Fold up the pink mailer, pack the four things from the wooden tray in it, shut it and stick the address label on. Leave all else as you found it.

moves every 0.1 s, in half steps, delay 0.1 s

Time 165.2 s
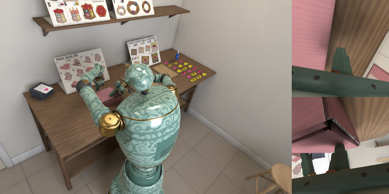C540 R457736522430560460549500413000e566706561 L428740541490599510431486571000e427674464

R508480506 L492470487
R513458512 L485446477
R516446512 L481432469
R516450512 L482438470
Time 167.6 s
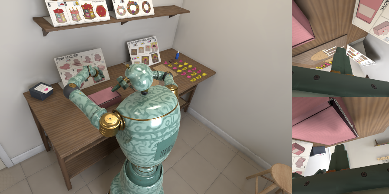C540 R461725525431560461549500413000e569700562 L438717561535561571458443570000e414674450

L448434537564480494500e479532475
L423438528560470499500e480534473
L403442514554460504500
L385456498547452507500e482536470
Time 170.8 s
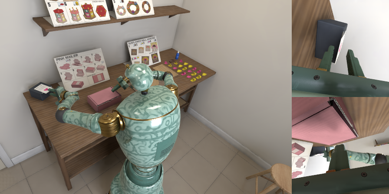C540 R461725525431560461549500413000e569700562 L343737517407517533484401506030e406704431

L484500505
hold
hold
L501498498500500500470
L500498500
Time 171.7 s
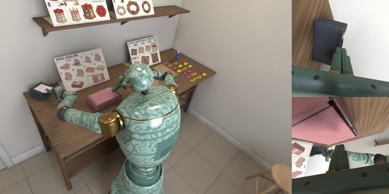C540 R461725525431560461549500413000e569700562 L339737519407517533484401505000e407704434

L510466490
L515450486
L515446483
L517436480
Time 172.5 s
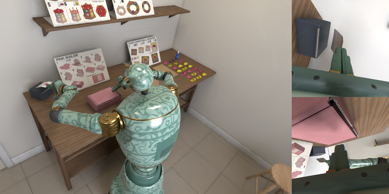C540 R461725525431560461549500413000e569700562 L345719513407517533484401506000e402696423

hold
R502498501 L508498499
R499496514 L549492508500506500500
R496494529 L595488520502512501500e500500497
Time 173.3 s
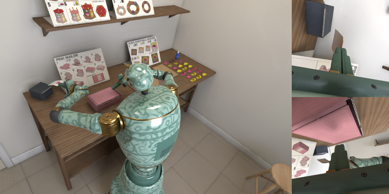C540 R460725533431560460549500413000e569700562 L369716518411516543485401507000e402698424

R496494539 L628482529502516501500
R495494541 L629484530502516501500
R496494539 L628484529502516501500
R496494539 L630484528500516503500
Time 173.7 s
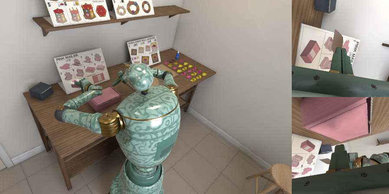C540 R459723542430560461549500413000e569699562 L396713524417516553486401508000e406702432

R495492538 L633482528500518503500
R496492539 L630484528502518501500
R495492538502502501500 L626484528502516501500e553522566
R495494538 L626482528502516501500e560518566
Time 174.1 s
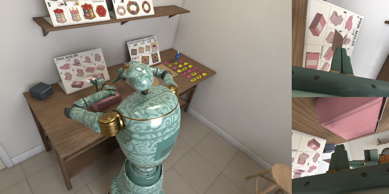C540 R458722550430560461549499413000e567698562 L424710530424515564489401509000e414709444

R497494538 L624486526502516501500e566520563
R497494535 L614486524502514501500e564516554
R497496520 L568490512
L522496504500504500500
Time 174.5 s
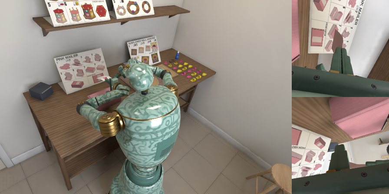C540 R457721559430560462548500412000e565697563 L451706536432514572490401510000e428713458

hold
hold
hold
hold
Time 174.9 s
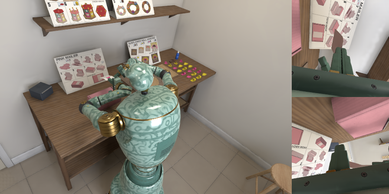C540 R456721559430560462548500412000e564697563 L453706537433514573491401510000e429713459

B497503501
B488511504
B477519508
B471524509
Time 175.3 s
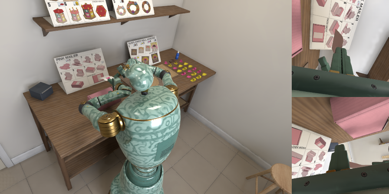C540 R456721557430560461548500413000e564697560 L453706534433514572490401510000e429713455

B472524509
B480518507
hold
R501502506
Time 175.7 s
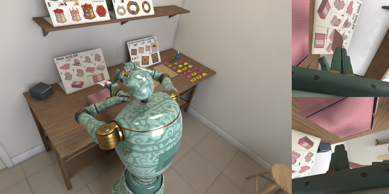C540 R453720539431560460551500414000e561697546 L451706516431514571490401509000e429713438

hold
hold
hold
hold
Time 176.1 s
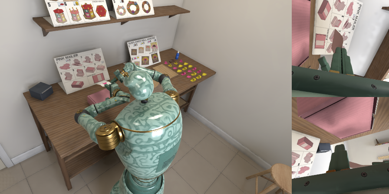C540 R453721539431560460551500414000e561697546 L451706516431514571490401510000e429713438

hold
hold
L501504498
L507534498
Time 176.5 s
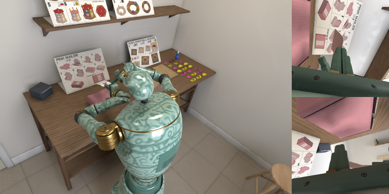C540 R453721539431560460551500414000e561697546 L451706516431514571490401510000e429713438

R500500500 L511568498
R492504501 L518586503
R482510504 L523590509
R476516502 L522574514
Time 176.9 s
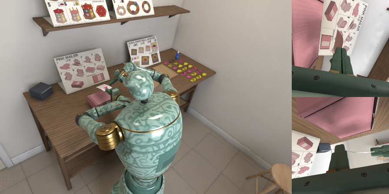C540 R452721539431560460551500414000e560697546 L453718516431514571490401510000e431717437

R474522496500502500500 L518552513
R477526488 L511532505
R480530483 L504520501
R490536490 L501510498
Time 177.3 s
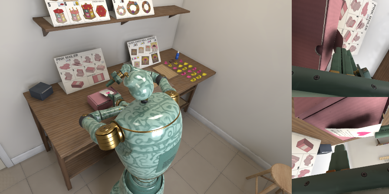C540 R447726539431560460550500414000e555700545 L456731519431513571490401509000e435721438

R498540496
R501534498
R501522498
R501518498
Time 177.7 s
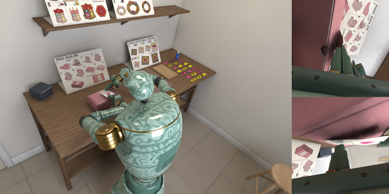C540 R445734537431560460550500413000e554703544 L456733519431514571490401510000e435721438

R501516498 L500498500
R500508500
R500508500501500498500
hold
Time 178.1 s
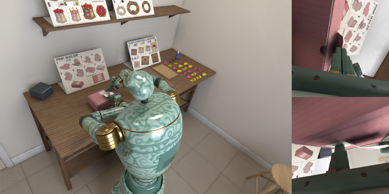C540 R445736537430560460550500413000e554705543 L456732519431514571490401510000e435721438

hold
hold
L501492498
L501488498500500500514
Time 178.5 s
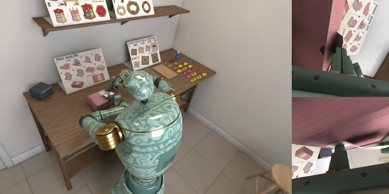C540 R445736537430560460550501413000e554705543 L456732519431514571490401510000e435721438

L501490498500500500512
hold
hold
L501500498
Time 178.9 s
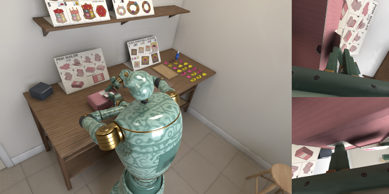C540 R445736537431560460550501413000e554705543 L456731519431514571490401510012e435721438

L510496490
L520494480
L525494476
L519492474
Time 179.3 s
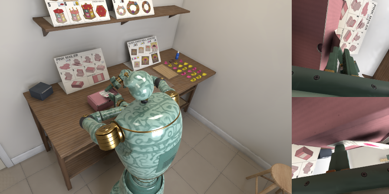C540 R445736537431560460550501413000e554705543 L459730517431514571490401510012e436723437

L497480470500502500500
L472466467500504500500
L453460459502508501500
L444462452502508501520
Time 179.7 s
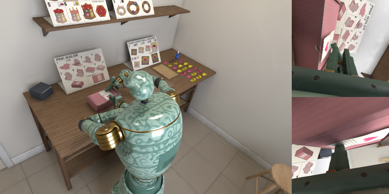C540 R445736537431560460550501413000e554705543 L458726510432514572490401510012e433725433

L444468452500508500500e431462449
R504504498 L452472457500506500526e438460452
R513504489 L473484476
R520504480 L490494493
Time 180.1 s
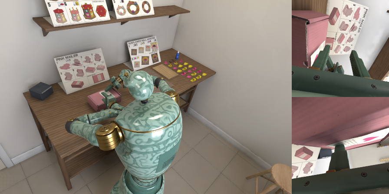C540 R445736537431560460550501413000e554705543 L447719500437514576491401510050e419717423

R525504476 L498498499499500502500
R525504476 L500500500
R524504473 L500500500500500500500
R524502473
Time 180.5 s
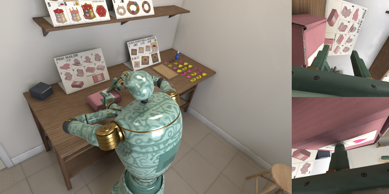C540 R450737533430560460550501413000e560705544 L446719499437514577491401511050e417716421

R524502473
R526502474
R524502473
R523496475
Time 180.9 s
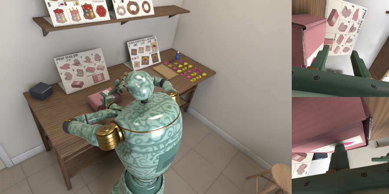C540 R455737527430560461550501413000e565705544 L446719499437514577491401511050e417716421

R515476486
R508450499
R513436512
R523434526500500500514
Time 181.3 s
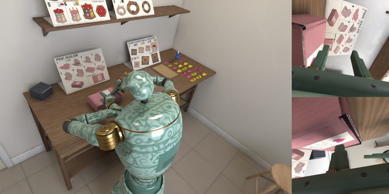C540 R458732525431560461550501413000e569703544 L446719500437514576491401511050e417716421

R533438539500500500513
R539446545500498500521
R537452544
R532458538500500500525
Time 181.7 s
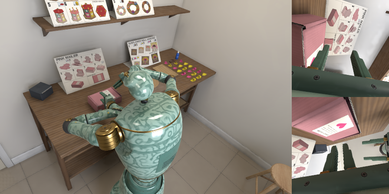C540 R465719532431560460550501413025e574697545 L446719500437514577491401511050e417716421

R519476521
hold
R500500500
R500500500
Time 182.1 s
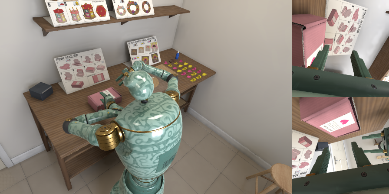C540 R469713538431560460550500413050e577694545 L446719499437514576491401511050e417716421

hold
hold
R511486508 L481476479500486500500
R521474518500500500515 L459450458500474500515
R525470523 L452442450500468500500
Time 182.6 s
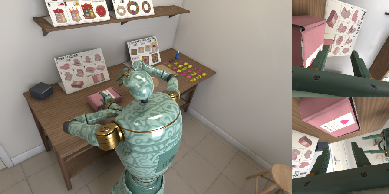C540 R470712539431560460550500413050e577694545 L444717498434514574491401510050e418718421

R523472522500500500516 L453444453502468501515
R515484513 L470466470502480501500
hold
R501498498
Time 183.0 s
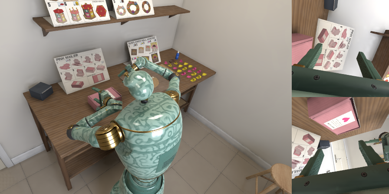C540 R475707543431560461550500413080e580691545 L435706489421514560488401508080e423727419

L501500498500498500500
hold
hold
hold
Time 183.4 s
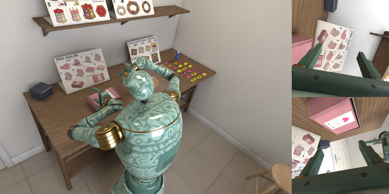C540 R475707543431560460550500413080e580691545 L435706489421514559488401508080e423727419

hold
hold
hold
hold
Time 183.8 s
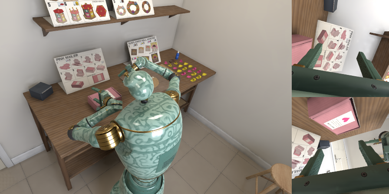C540 R475707543431560460550500413080e580691545 L435706489421514559488401508080e423727419

hold
hold
hold
hold
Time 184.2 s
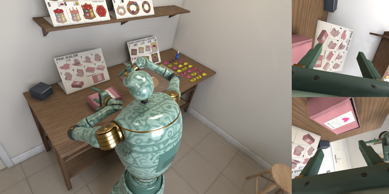C540 R475707543431560460550500413080e580691545 L435706489421514559488401508080e423727419

done
